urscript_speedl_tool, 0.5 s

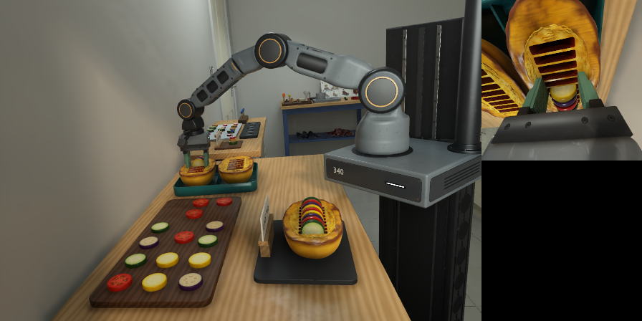R -182 324 1182, -1 100 0, -100 -1 8, 52. Base. Camera 1253, -3 27 96, 100 10 0

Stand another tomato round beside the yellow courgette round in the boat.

speedl(in_tool([0.064, -0.009, -0.062, 0.02, 0.21, 0.00]), a=5)
rq_move(97)
set_base([0.000, 0.000, 0.000])
